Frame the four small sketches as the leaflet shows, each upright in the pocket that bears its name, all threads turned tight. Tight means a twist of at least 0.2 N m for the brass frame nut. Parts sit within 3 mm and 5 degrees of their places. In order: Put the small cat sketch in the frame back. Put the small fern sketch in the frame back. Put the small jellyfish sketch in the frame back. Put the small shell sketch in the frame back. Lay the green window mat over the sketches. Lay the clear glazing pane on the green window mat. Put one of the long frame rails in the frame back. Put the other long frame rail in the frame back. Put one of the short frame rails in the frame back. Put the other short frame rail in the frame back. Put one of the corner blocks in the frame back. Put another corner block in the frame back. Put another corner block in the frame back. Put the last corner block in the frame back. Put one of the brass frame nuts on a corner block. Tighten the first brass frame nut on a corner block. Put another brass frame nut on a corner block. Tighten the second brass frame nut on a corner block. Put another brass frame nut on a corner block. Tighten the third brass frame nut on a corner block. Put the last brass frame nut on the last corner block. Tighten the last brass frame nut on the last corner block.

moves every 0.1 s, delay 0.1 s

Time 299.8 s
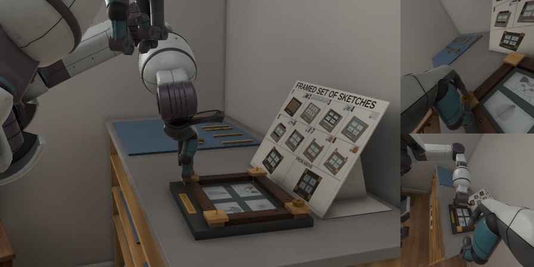C514 R476512419500600500537500593016t524532633i526584635m508555593e432545334 L491597522500600501501501400011t524465633i526422635m508445592e456499589

L500501499t501492497i501508497m500500496
L500501499500504500500i501508498m500500496
L500501500500517500500m500500496
L500501501500531500500m500500496
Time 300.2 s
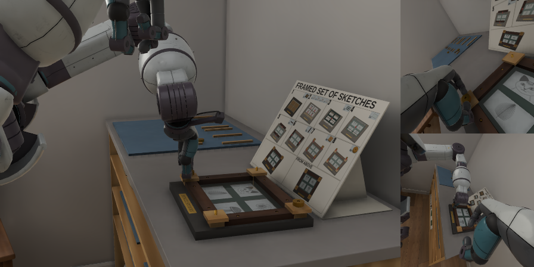C514 R476512419500600500537500593016t524532633i526584635m508555593e432545334 L491597521500600501496501400009t524463632i526423635m508446586e456499590

L501501501499544500500e484492525
L500501501499552500500m500500496e482509542
L500500502500555500500
L501501502499556500500t501494499i502508496m501499497
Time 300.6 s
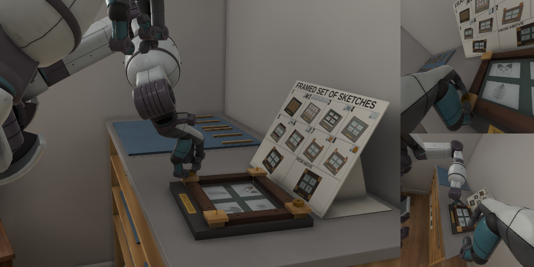C514 R476512419500600500537500593016t524532633i526584635m508555593e432545334 L491597522500600501435501424008t525462632i526423636m508446582e448501606

L501500501499557500500
L501500501499555499500m500499498e458514559
L501501501498551499500
L501501500498547500500e464514541
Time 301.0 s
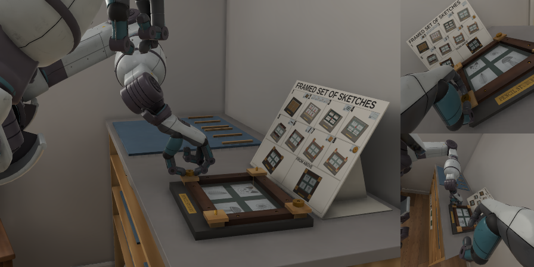C514 R476512420500600500537500593016t524532633i526584635m508555593e432545334 L492597522501600501400501495009t525463632i527423635m509445579e433506628

L501501500498541500500
L500501500498535500500e479505519
L500501500498531500500
L500501500498530501500
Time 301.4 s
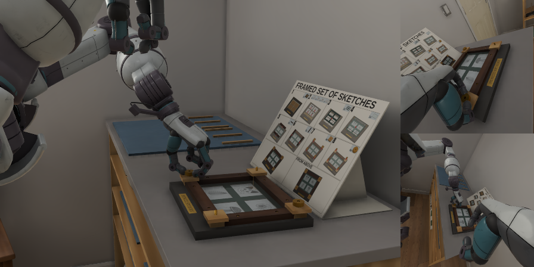C514 R476512419500600500537500593016t524532633i526584635m508555593e432545334 L492597522501600500414501551008t525462632i527423635m509445579e424508636

L501501500499529501500
L501500499499528500500e500519508
L501500499498527500500e503542514
L500501499498527500500e507557513
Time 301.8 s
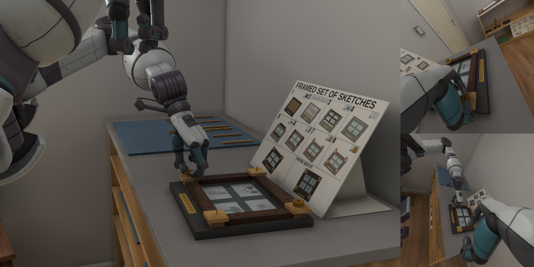C514 R476512419500600500537500593016t524532633i526584635m508555593e432545334 L492597521501600499442502582009t525462633i527423635m509445579e423516640

L500501499499530501500
L500501499500532501500
L500501498500534501500
L500501498500538501500e525531484
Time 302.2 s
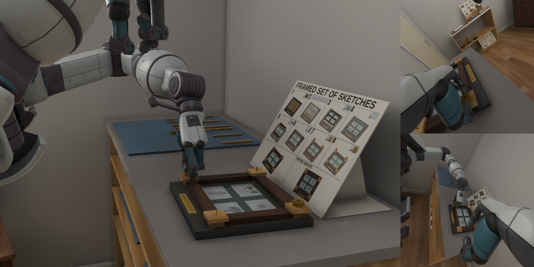C514 R476512419500600500537500593016t524532633i526584635m508555593e432545334 L493597521501600498484502599008t525462633i527423635m509445579e429535640

L500501498500545501500
L500501498501550501500e538520466
L499501498501553501500e540512460
L499501498501555501500
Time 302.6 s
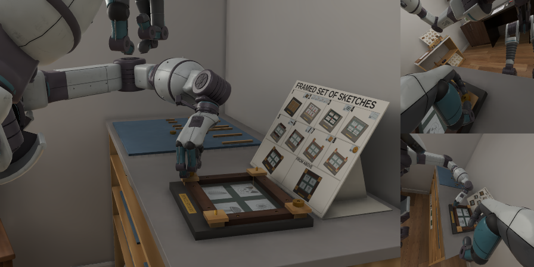C514 R476512420500600500537500593016t524532633i526584635m508555593e432545334 L493597520500600497549503587008t525462633i527423635m509445579e444544628

L498501498502556501500e539496451
L498501498502556500500e535486451
L498500499502556500500e528474455
L498500499503552500500e521458458
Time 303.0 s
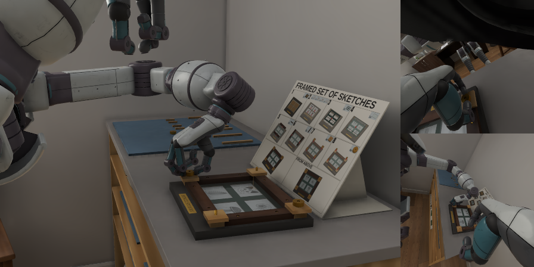C514 R476512419500600500537500593016t524532633i526584635m508555593e432545334 L492597520499600496597502522008t525463633i527424635m509445579e457541610

L499500500503543500500e514453464
L499500500503530500500t500497499i500504499e507461474
L500500500502514499500t499500500i500501500
L500499500502504499500i500499500
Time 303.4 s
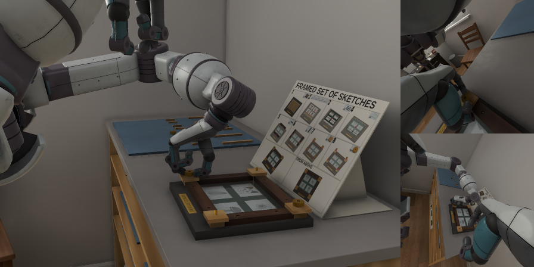C514 R476512419500600500537500593016t524532633i526584635m508555593e432544334 L491597520497600499595502468009t526463633i527423635m509445579e461526599

Lt499501500
Li500499499
Lt500501499i500499499
L500500500t501506501i500496499
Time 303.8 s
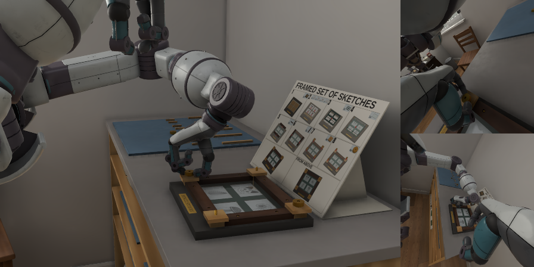C514 R476512419500600500537500593016t524532633i526584635m508555593e432544334 L491597520498600500594502467011t525464633i527421635m509445579e461526599

Lt500505500i499494500m500501506
Lt499503500m500502509
Lt499499500i499498501m500501511
L500499500500494500500e498497503
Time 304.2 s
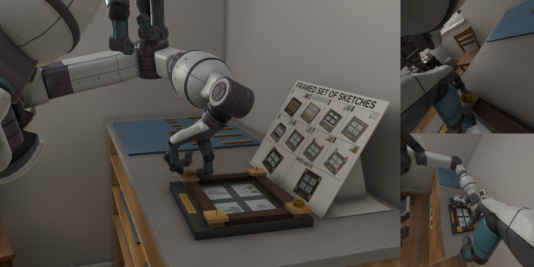C514 R476512419500600500537500593016t524532633i526584635m508555593e432544334 L491597520498600500594502467018t525469633i526416635m509446586e461526599

L501498500500481500500m500499505
L501497501500466500500e490500520
L502497501499454500500e484499529
L502497501499447500500e478498537
